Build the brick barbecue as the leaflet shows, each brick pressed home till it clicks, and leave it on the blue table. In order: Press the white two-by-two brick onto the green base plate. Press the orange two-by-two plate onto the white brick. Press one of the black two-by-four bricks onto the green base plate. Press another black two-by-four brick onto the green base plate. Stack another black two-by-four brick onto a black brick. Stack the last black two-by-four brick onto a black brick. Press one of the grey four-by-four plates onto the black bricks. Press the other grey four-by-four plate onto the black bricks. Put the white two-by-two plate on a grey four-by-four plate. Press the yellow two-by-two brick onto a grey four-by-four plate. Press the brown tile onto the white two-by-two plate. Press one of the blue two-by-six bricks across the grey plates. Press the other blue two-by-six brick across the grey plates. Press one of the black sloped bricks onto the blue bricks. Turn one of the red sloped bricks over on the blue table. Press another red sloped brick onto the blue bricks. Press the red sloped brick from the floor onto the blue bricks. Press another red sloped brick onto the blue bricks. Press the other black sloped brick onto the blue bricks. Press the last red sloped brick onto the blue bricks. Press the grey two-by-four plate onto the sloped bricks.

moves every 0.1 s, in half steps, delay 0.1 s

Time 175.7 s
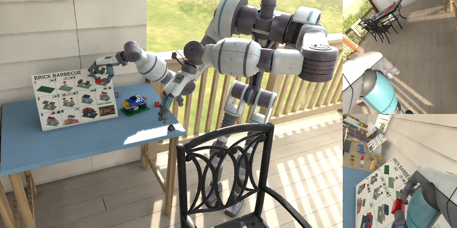C533 R411695622470595495405470510013t524533634i526580635m508555579e531717669 L508667514500600500554500584119t521513652i530370654m506370654e630598495

R588534565514448497500
R588546562513450502500
R588552560511452503500
R588558557507456502500
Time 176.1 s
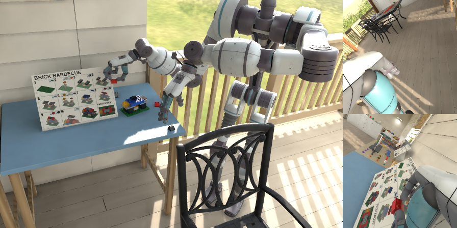C533 R429702635472596495408472473013t524534633i526580635m508555579e545718697 L508667514500600500554500584119t521513652i530370654m506370654e630598494

R588560554503462500500
R587562550497466497500
R584566547493470493500
R580568543492474489500
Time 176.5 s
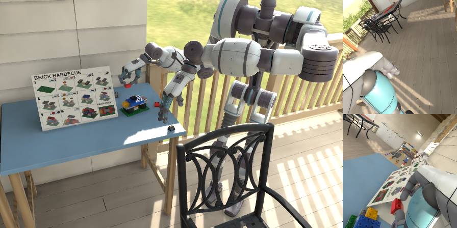C533 R447714645474596489418472450013t524534633i526580635m508555579e566713721 L508667514500600500554500584119t521513652i530370654m506370654e630598495

R571568537492480489500
R549562525495486491500
R528554515494492494500t500503500i500498500m500501500
R510534504t500498502i499504503m500499514
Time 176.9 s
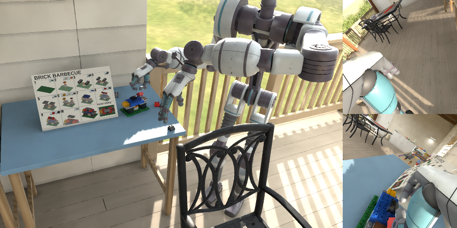C533 R460726651481597483424474441006t524537631i527573633m508555579e582705734 L508666514500600500554500584119t521514652i530370654m506370654e630598494

Rt500498502
R500502500t500501501
R501500501501500499500
hold
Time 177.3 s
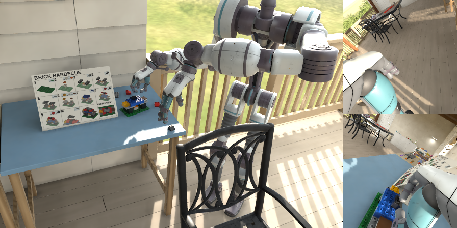C533 R461729652482597481424474440007t524537633i526577636m509554593e584705735 L508667514500600500554500584119t521513652i530370654m506370654e630598495

R500500500
R500500500
R493498510503502497500t500498500i500502500
R480494534507504490500t499494500i499506500
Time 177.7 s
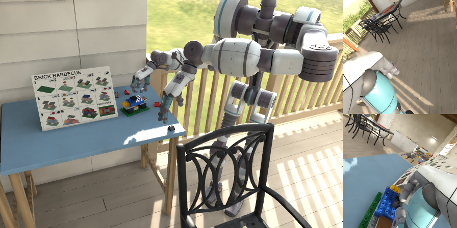C533 R461729652483597482424475440006t525539633i526578636m509554593e584705736 L508667514500600500554500584119t521513652i530370654m506370654e630598495

R461496560512508483500t500491500i499509499
R449508583515512478500t500490500i499510499
R443522591517512472500t500492501i499507500
R442532592519512471500t500496500
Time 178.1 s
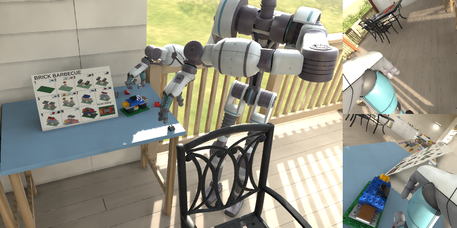C533 R453730665494599491418490444022t524529633i525588635m509554593e575701740 L508667514500600500554500584119t521513652i530370654m506370654e630598495

R442538589520514472500e422472520
R443544588519514473500
R448544584519512476500
R455538571516510479500
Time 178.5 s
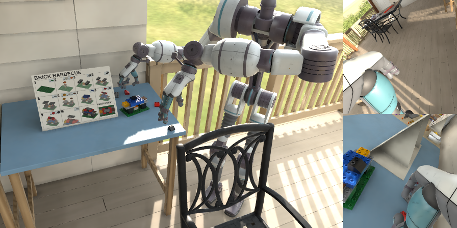C533 R443738684514599503413514452025t524526633i525590635m509554593e559695745 L508667514500600500554500584119t521513652i530370654m506370654e630598494

R468528550513508485500
R484514527509504492500
hold
hold
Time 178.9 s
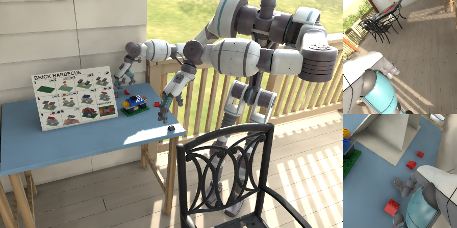C533 R437743693524597509413525457025t524526633i525590635m509554593e549690746 L508667514500600500554500584119t521513652i530370654m506370654e630598494

hold
hold
hold
R500502497
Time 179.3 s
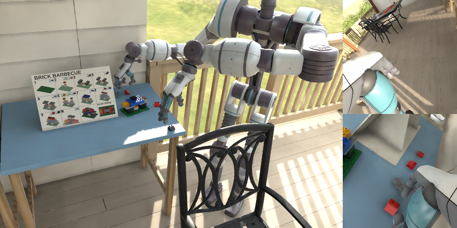C533 R438743693523597510413525457025t524526633i525590635m509554593e549690747 L508667514500600500554500584119t521514652i530370654m506370654e630598494

R500502497
hold
hold
R501500499503522509500
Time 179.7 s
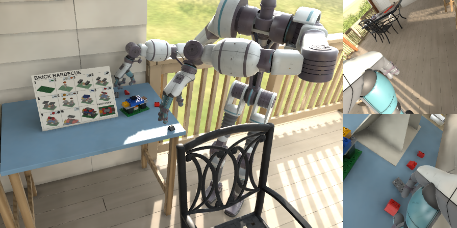C533 R438743693523597510413525457025t524526633i525590635m509554593e549690746 L508667514500600500554500584119t521514652i530370654m506370654e630598494

R503500500507544516500
R506500497510556521500
R504498496511556523500e551558446
R504498496511556523500
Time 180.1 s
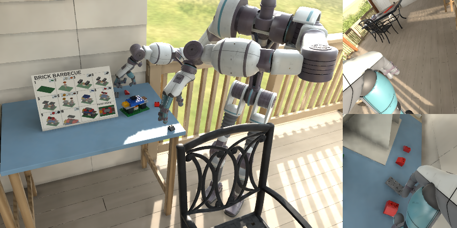C533 R438743693515598509403517485025t524526633i525590635m509554593e556696742 L508667514500600500554500584119t521514652i530370654m506370654e630598494

R503498497511556523500
R503502497510558521500
R504502496510558521500
R503500494511556523500
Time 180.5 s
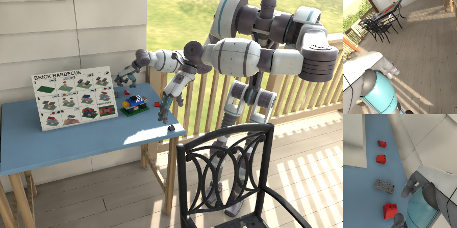C533 R438743692503599511405500530025t524526633i525590635m509554593e565711724 L508667514500600500554500584119t521514652i530370654m506370654e630597495

R503500494512556521500e509544420
R503500494512556521500
R503500494512558521500
R503500494512558521500
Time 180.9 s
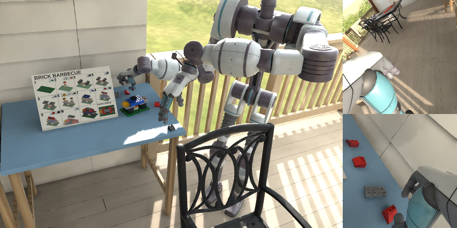C533 R438743692494598517421485560025t524526633i525590635m509554593e567717712 L508667514500600500554500584119t521513652i530370654m506370654e630598494

R502502493511556520500e480524416
R501502496511552517500
R499500496510544516500
R500500497507526510500
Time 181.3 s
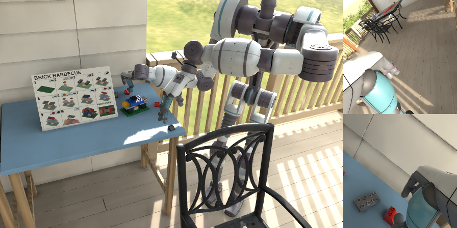C533 R439743691489596527451472583025t524526633i525590635m509554593e564723695 L508666514500600500554500584119t521513652i530370654m506370654e630597495

hold
hold
hold
hold
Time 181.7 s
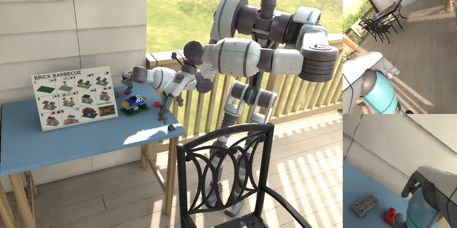C533 R439743691488595529458468585025t524526633i525590635m509554593e563724690 L508667514500600500554500584119t521513652i530370654m506370654e630597495

R500516500501502499500
R500530500
R500538500499502499500
R500536500e504502501
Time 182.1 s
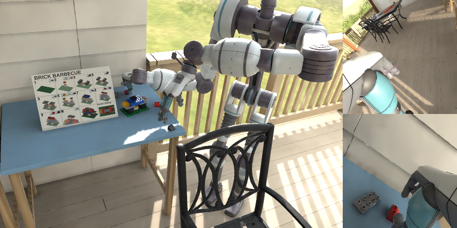C533 R439747691489595530459468585025t524526633i525590635m509554593e563724689 L508667514500600500554500584119t521513652i530370654m506370654e630597495

R501530501
R500522503
R500510500
R500504500
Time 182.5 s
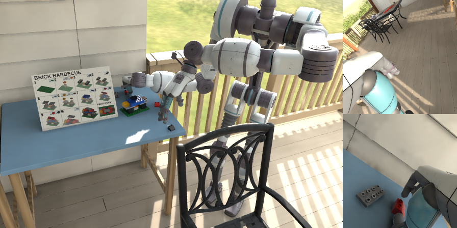C533 R439752691489595529459469586025t524526633i525590635m509554593e564724689 L508666514500600500554500584119t521514652i530370654m506370654e630598494

R500504500
R500502500501500499500t500499500
hold
hold
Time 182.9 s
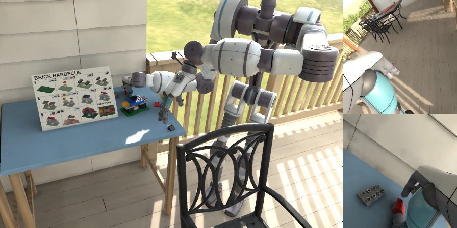C533 R439752691490595529459469586025t524526633i525590635m509554593e564724689 L508667514500600500554500584119t521513652i530370654m506370654e630598494

Rt500501501i500498500
R500504500t500505500i501495500
Rt500508500i501492500
R499504501t500511500i501490500
Rt500509500i500495500
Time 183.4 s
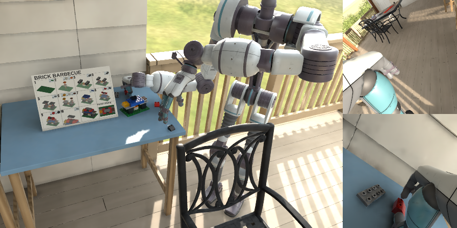C533 R439752691490595529459469586019t524530633i525585635m509554593e564724689 L508667514500600500554500584119t521514652i530370654m506370654e630598494

Rt500502500i500499500
Rt501497498i500497498m500500499
Rt501497498i501496498m500500496
hold
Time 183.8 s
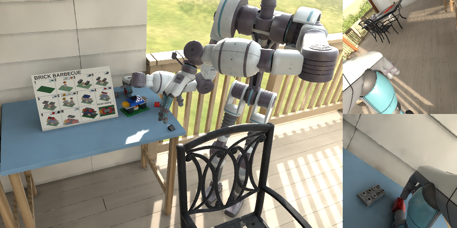C533 R439752691490595530459469586014t524533633i526582635m509554593e564724689 L508667514500600500554500584119t521513652i530370654m506370654e630598494

R500498500t501502500i501496500m500500496
R501494499i500497500m500500496
R500482500
R500470500t500504499i501495499m500500497
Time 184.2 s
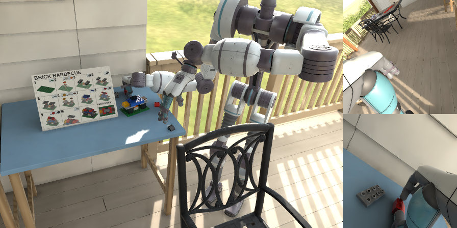C533 R439752691490595530459469586014t524533633i526580635m509554587e564724689 L508667514500600500554500584119t521513652i530370654m506370654e630598494

R500464500i501494498m500500497
R500468500t500505498i501493497m500500496
R500480500
Ri501492497m500501497
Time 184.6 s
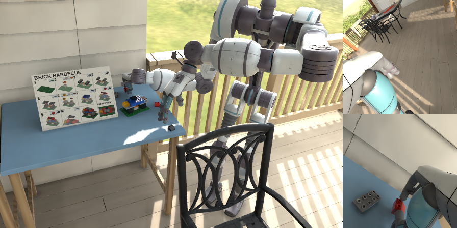C533 R439745691490595530459469586013t525533634i526580636m509554583e563724689 L508667514500600500554500584119t521513652i530370654m506370654e630598494

hold
hold
R507492487499482499500m500501498
R515480475497464500500e539490557
